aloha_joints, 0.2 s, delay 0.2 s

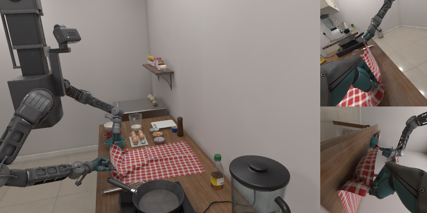R joints -41 40 -18 124 -32 4 -22, 336 -162 112, 90 1 -43, 5 99 11, 0, tips 15 39 125, 17 52 126, 6 45 63, -10 44 56. L joints 30 58 -58 108 92 -62 -53, 355 179 114, -21 0 -98, -2 100 1, 0, tips 14 -40 124, 16 -54 126, 6 -45 63, -10 -43 55. Torso joints 478. Base. Camera 394 -1353 827, 19 93 -30, 97 -22 -5
[0.516, 1.009, -1.016, 1.893, 1.614, -1.082, -0.916, 0.00, 0.014, -0.040, 0.124, 0.016, -0.054, 0.126, 0.006, -0.045, 0.063, -0.010, -0.043, 0.055, -0.720, 0.694, -0.308, 2.157, -0.566, 0.076, -0.380, 0.00, 0.015, 0.039, 0.125, 0.017, 0.052, 0.126, 0.006, 0.045, 0.063, -0.010, 0.044, 0.056, 0.478, 0.000, 0.000, 0.000]

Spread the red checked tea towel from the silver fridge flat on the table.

[0.447, 1.003, -1.052, 1.862, 1.631, -1.073, -0.925, 0.00, 0.020, -0.076, 0.106, 0.024, -0.019, 0.105, 0.006, -0.045, 0.063, -0.010, -0.043, 0.055, -0.836, 0.570, -0.263, 2.079, -0.623, 0.206, -0.482, 0.00, 0.020, 0.076, 0.105, 0.025, 0.014, 0.103, 0.006, 0.045, 0.063, -0.010, 0.044, 0.056, 0.478, 0.000, 0.000, 0.000]
